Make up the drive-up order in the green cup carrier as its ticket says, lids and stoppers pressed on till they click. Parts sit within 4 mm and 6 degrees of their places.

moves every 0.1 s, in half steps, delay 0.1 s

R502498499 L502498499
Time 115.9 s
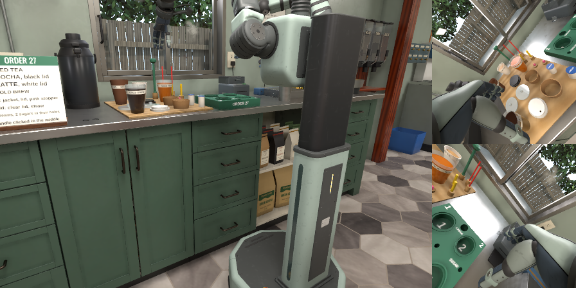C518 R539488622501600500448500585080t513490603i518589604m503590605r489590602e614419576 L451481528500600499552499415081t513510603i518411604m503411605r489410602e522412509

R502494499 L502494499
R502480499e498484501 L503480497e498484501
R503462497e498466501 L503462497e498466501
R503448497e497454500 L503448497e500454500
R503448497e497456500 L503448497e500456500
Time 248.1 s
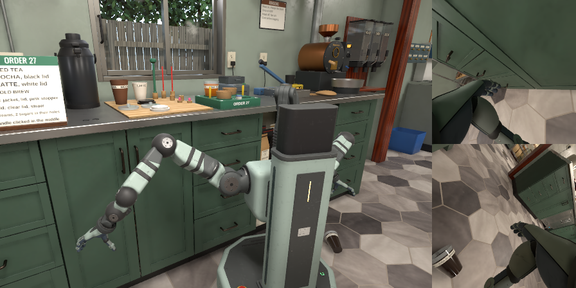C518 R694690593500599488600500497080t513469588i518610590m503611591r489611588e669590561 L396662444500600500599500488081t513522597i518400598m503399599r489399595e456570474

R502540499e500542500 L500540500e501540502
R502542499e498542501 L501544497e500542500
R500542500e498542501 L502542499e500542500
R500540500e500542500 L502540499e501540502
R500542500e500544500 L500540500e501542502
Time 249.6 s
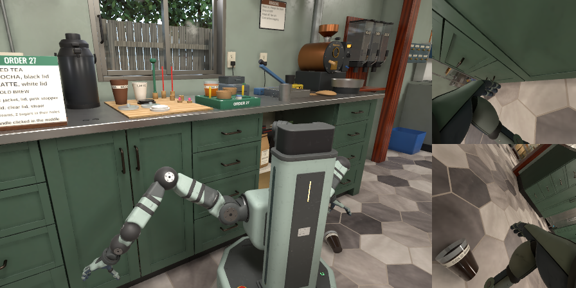C518 R695723593500599488600500497080t513469588i518610590m503611591r489611588e669624561 L396695444500600500599500488081t513522597i518400598m503399599r489399595e456603474

R500540500e500542500 L500540500e501542502
R502536499e501540497 L501536497e502540503
R500530500e501536495 L501530497e504536502
R499524498e501528497 L500522500e504526502
R499518498e500518500 L500516500e503516501
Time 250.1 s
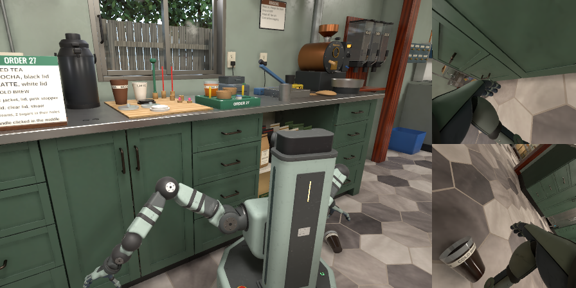C518 R694733593500599488600500497080t513469588i518610590m503611591r489611588e670634560 L396705444500600500599500488081t513522597i518400598m503399599r489399595e456614474

R500510500e500510500 L500510500e500510500
hold
hold
hold
hold
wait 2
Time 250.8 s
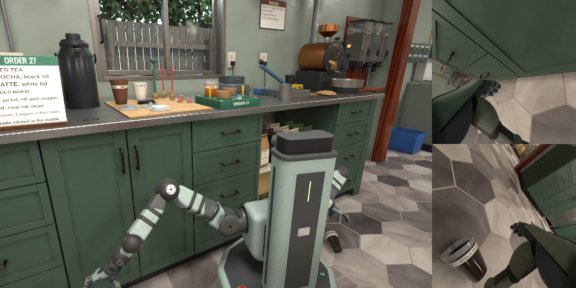C518 R694734593500599488600500497080t513469588i518610590m503611591r489611588e670637560 L396706444500600500599500488081t513522597i518400598m503399599r489399595e457617474

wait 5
R500524504t500503504i500496503m500496503r500496503
R501548506t500506507i500492506m500493506r500493506
R504566507t500510508i500495504m500490508r500490508
R505570509t500508506i500495504m500495504r500495504
R505574509t500501500i500495503m500495503r500495503
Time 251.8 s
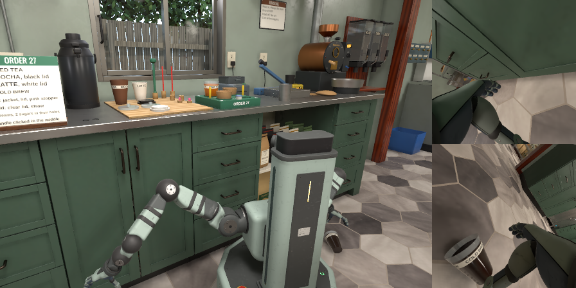C518 R695743594500599488600500497080t513474594i518604595m503605596r489605593e668642564 L396707444500600500599500488081t513522597i518400598m503399599r489399595e456617474

R502570508501498502500
R501558506t500499499i500497502
R501542502t500501501r500499501
R500532500t500502502
R501530497i500501499
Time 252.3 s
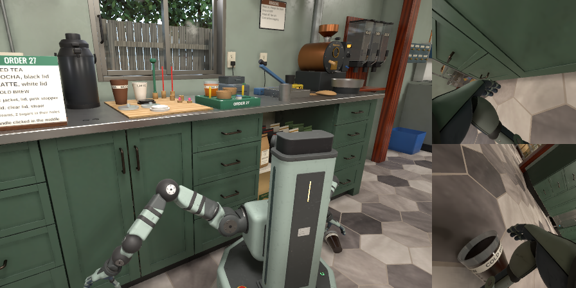C518 R696759596499599488600500498080t513477596i518599598m503600599r489600596e663654570 L396707444500600500599500488081t513522597i518400598m503399599r489399595e456617474

R501528497t500507503i500495502m500496501
R501528497t500501500i500500501m500500501
R499526498t500507503i500497502m500498501
R500524496t500498499i500502499m500502499
R501514497m500501499
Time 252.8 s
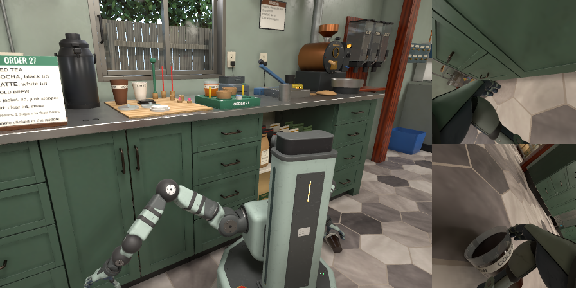C518 R696766595500599488600500498080t513481598i518598599m503599600r489600596e661660571 L396707444500600500599500488081t513522597i518400598m503399599r489399595e456617474

hold
hold
hold
R502506499t500502502i500498502m500497502r500496502
R503512501t500506504i500494504m500494504r500493504
R501510502500502500500t500510506i500491506m500491506r500490506
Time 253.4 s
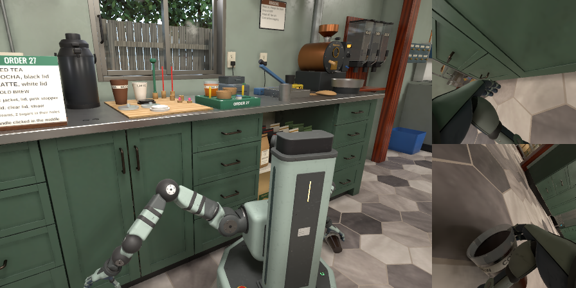C518 R696768595500599488600500498080t513480598i518599598m503599599r489599597e661662572 L396707444500600500599500488081t513522597i518400598m503399599r489399595e456617474

Rt500510505i500489506m500489505r500489504
Rt500508503i500489504m500488503r500489502
Rt500503501i500490502m500488501r500489501
Rt500501501i500501500m500489500r500489500
Rm500490500r500495500
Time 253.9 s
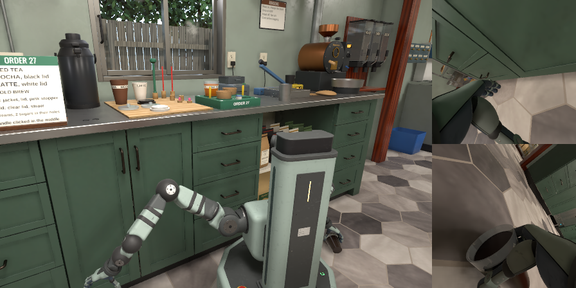C518 R696770595500599488600500497080t513487602i517588605m503584606r490584602e660663572 L396707444500600500599500488081t513522597i518400598m503399599r489399595e456617474

Rt501515504i500494502m500500501r500500499
Rt501531506i500484504m500498500r500503500
Rt502541504i500477504m500494499
Rt502538503i500477504m500491499r500499501
Rt502532502i500476504m500489500r500494501
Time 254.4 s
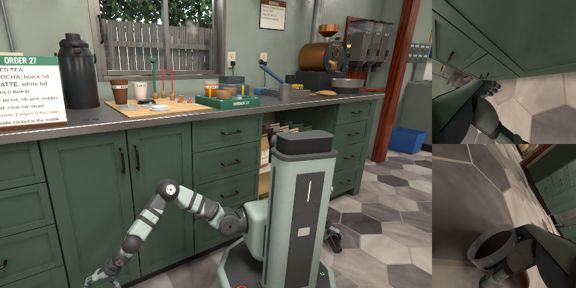C518 R696769595500599488600500497079t512493604i517588605m503581606r489581602e660663572 L396707444500600500599500488081t513522597i518400598m503399599r489399595e456617474

Rm500488500
hold
hold
R500490500t503533502m500491500r500499500
R500478500
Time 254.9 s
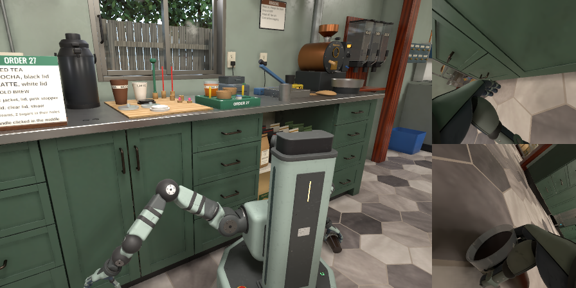C518 R696769595500599488600500497076t512493604i517585606m503579606r489578603e660663572 L396707444500600500599500488081t513522597i518400598m503399599r489399595e456617474

R502458499
R502442499502498499500
R503430501507496500500
R501430502514496503500
R498438501520494506500
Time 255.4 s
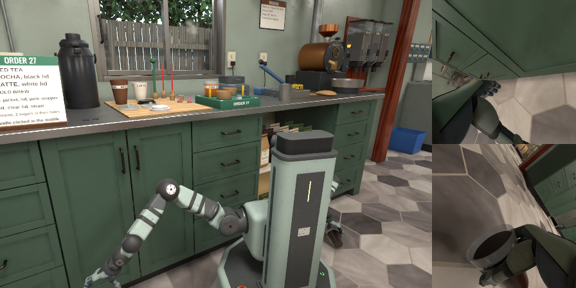C518 R696757595499600492600501499076t513493604i518585606m503579606r489578603e664653569 L396706444500600500599500488081t513522597i518400598m503399599r489399595e457617474

R497448502524490509500t501532501i499480503e560460433
R497456502526490508500e560474426
R498464501526490508500e557486424
R499470503527490509500e549492426
R498472504527490509500
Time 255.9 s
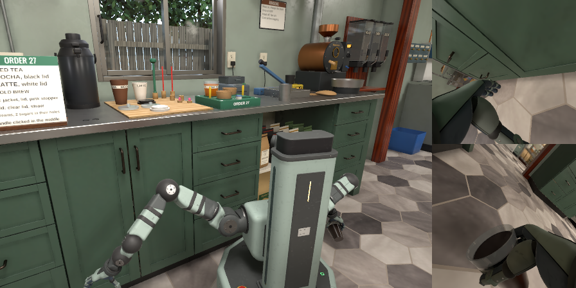C518 R695746596492599513599507508075t513494604i517585605m503579606r489578603e679644551 L396706444500600500599500488081t513522597i518400598m503399599r489399595e456617474

R493474504529490508500e519474454
R495476503529490508500e501458474
R499476503527490507500t500531501i500479503m501490499e490450487
R498478501526490508500e487456494
R497478502527490510500e486462499
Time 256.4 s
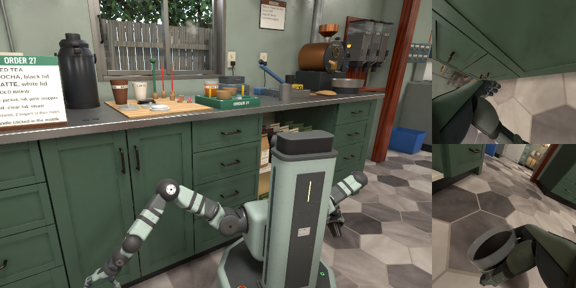C518 R694741598483592535597511520075t512494604i517585606m503579606r489579603e683636540 L396706444500600500599500488081t513522597i518400598m503399599r489399595e456617474

R497478502527490510500e487472501
R498476504527490510500e489480505
R497476502527490509500e491488505
R497474502529490508500e494496506
R497472502529490508500t503531502e497504507
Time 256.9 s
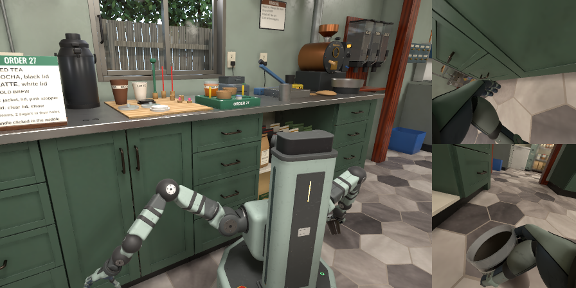C518 R692735599472580553594513531075t511494604i517584606m504579606r489579603e680629541 L396706444500600500599500488081t513522597i518400598m503399599r489399595e456616474

R496470505529490508500e500508507
R496468505527490509500e501512509
R498466504527490509500e504516507
R498462504529490508500t504531502i499481503e506520506
R497462502529490508500e508522502
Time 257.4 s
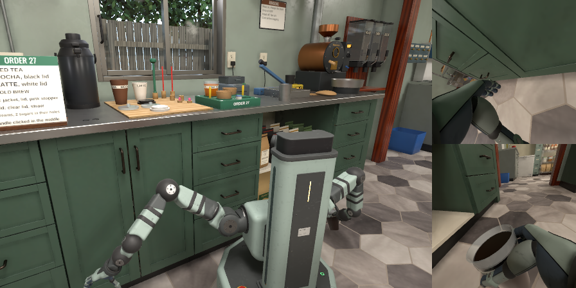C518 R692727600461563568590511542075t511493604i517584606m504579606r489579603e680631543 L396706444500600500599500488081t513522597i518400598m503399599r489399595e456617474

R497460502527490509500e510522497
R497458502528488511500
R498458504529488508500t504531502m500491500
R499458503529490508500
R499460503526492508500
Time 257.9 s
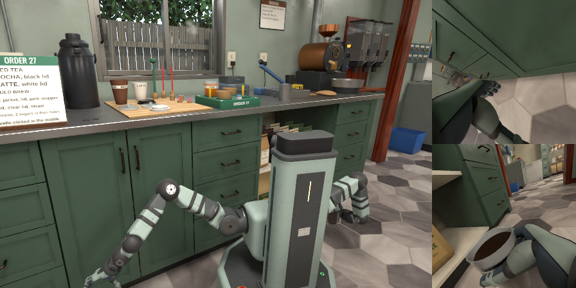C518 R690717601450541576585506553076t512493604i517585606m503578606r489578603e683637541 L396706444500600500599500488081t513522597i518400598m503399599r489399595e456617474

R498464504521492508500
R498470504519494507500
R498478501515496505500
R500486500511496503500
R500490500
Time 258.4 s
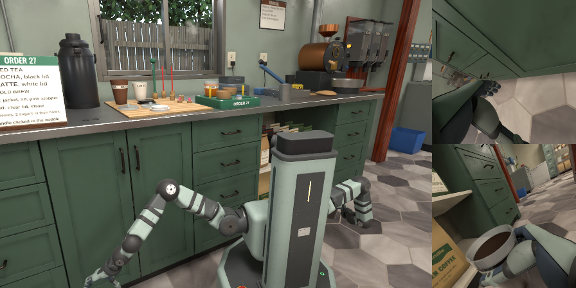C518 R690709602444525579581501558076t512493604i517585606m503578606r489578603e686641538 L396706444500600500599500488081t513522597i518400598m503399599r489399595e456617474

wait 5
R500496500
hold
hold
hold
R500496500
R500492500e500492500 L500494500e500494500
R499484498e502486499 L500488500e500486500
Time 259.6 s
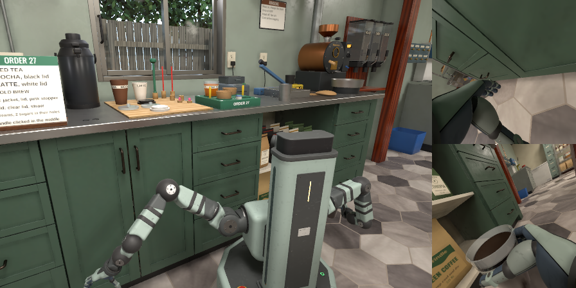C518 R690708602443524578581501559076t512493604i517585606m503578606r489578603e686642538 L396706444500600500599500488081t513522597i518400598m503399599r489399595e456617474

R499478498e502478499 L499480498e500478500
R500472500e500474500 L499476498e500474500
R500464500e500466500 L500468500e500468500
R500458500e500460500 L500460500e501460502
R500452500e498454501 L500454500e501456502
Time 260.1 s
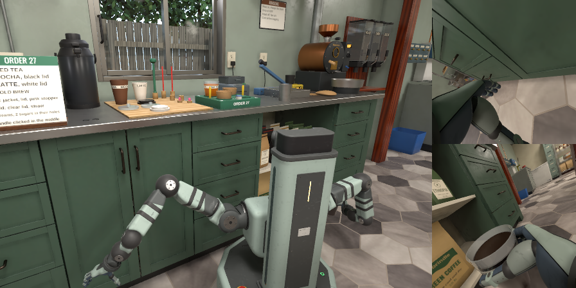C518 R690702602443524578581501559076t512493604i517585606m503578606r489578603e686636537 L396701444500600500599500488081t513522597i518400598m503399599r489399595e456611474

R502448499e497450502 L501450497e502454503
R501448497e497450502 L501450497e504454502
R499452498e498454501 L500456500e501456502
R500454500e498456501 L500458500e500456500
R500452500e498454501 L500456500e500456500
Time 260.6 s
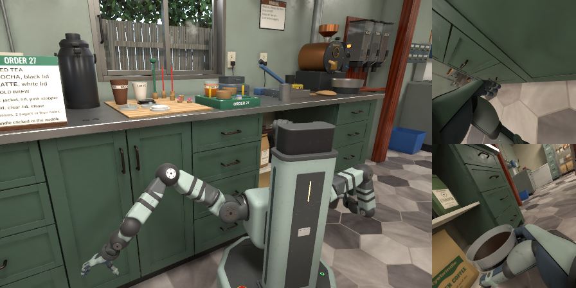C518 R690690602443524578581501559076t512493604i517585606m503578606r489578603e686624538 L396688444500600500599500488081t513522597i518400598m503399599r489399595e457599475

R500454500t503530502i500480503r499500500e498454501 L499456498e500456500
R499454498e500456500 L500456500e500456500
R499458498m500493499r501500500e502458499 L500460500e500458500
R500456500e500458500 L500458500e500458500
R500456500e500458500 L499460498e500458500
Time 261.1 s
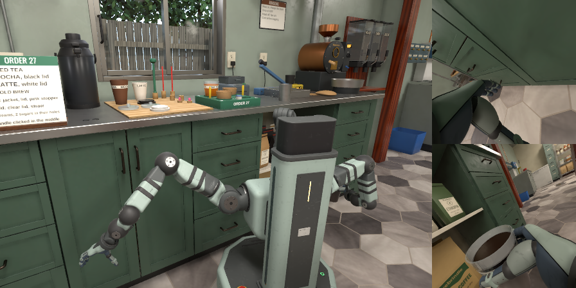C518 R690679602443524578581501559077t512492604i517585606m503577606r489578603e686612538 L396677444500600500599500488081t513522597i518400598m503399599r489399595e457588475

R502454499e498456501 L499456498e500456500
R501456497e500456500 L500458500e500456500
R500452500e500454500 L500456500e501454502
R500454500e500456500 L500458500e500456500
R499454498e500456500 L499458498e500458500
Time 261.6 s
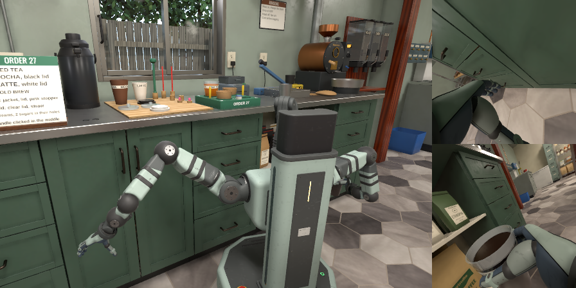C518 R690667602443524578581501559077t512492603i517585606m503578606r490578603e686601538 L396665444500600500599500488081t513522597i518400598m503399599r489399595e457576475

R499456498e500458500 L499460498e500458500
R500452500e498454501 L499456498e500456500
R500454500e500454500 L500456500e500456500
R499456498e500456500 L500458500e500456500
R501454497e500456500 L502456499e501456502
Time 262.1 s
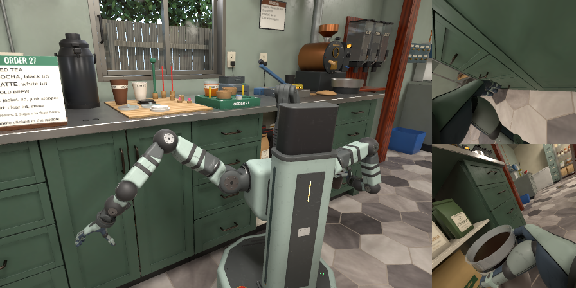C518 R690656602443524578581501559077t512492603i517585606m503578606r490578603e686589538 L396654444500600500599500488081t513522597i518400598m503399599r489399595e457565474

R502452499e498456501 L499456498e501456502
R500454500e500456500 L499458498e500458500
R499458498e500458500 L500462500e500458500
R499456498e500456500 L502458499e500458500
R500456500e500458500 L499458498e500458500
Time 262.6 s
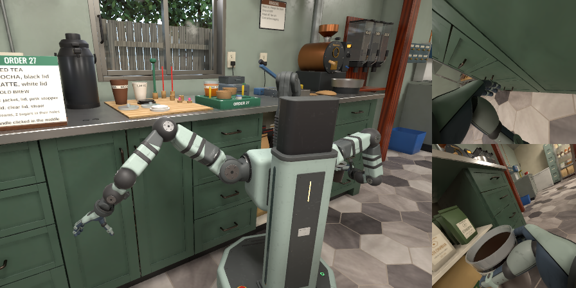C518 R690645602443524578581501559077t512492603i517585606m503578606r490578603e686578538 L396643444500600500599500488081t513522597i518400598m503399599r489399595e457554474

R500454500e500456500 L499456498e500458500
R499456498e500458500 L500460500e500458500
R499456498e500458500 L500460500e500458500
R501456497e500458500 L499460498e500458500
R502454499t505530503i500481503r500499500e498456501 L499456498e500456500
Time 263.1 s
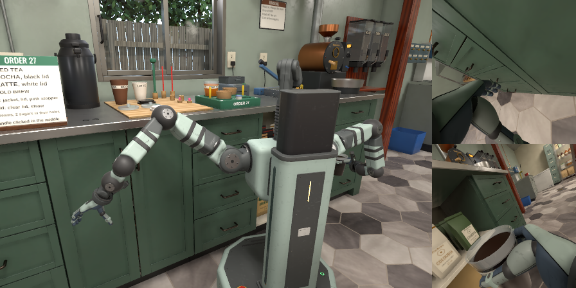C518 R690634602443524578581501559076t512492603i517585606m503578606r490578603e686567538 L396632444500600500599500488081t513522597i518400598m503399599r489399595e457543474

R500454500e500456500 L501456497e500456500
R500456500e500456500 L500458500e500456500
R499454498r499501500e500456500 L499458498e500456500
R499452498e498454501 L499456498e500456500
R499452498e498454501 L501456497e501456502
